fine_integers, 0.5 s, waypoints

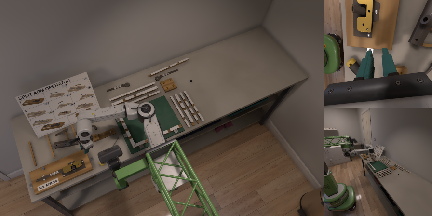R 739 308 951, -4 22 -98, 96 28 2, 22. Base. Camera 33 221 2460, 44 -25 -86, -45 -89 4
73897,30802,95087,-17841,-23742,-2262,2182,0,0,0

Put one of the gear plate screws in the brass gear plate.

80583,20211,92721,-13724,-28103,-226,1975,-7,-1,-2
